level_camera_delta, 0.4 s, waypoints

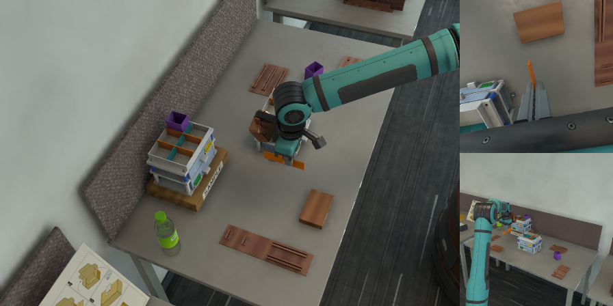R 82 1062 801, 0 100 0, -41 0 -91, 1. Camera 1860, -6 78 62, 100 8 0

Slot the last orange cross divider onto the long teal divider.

R504482655500501500499
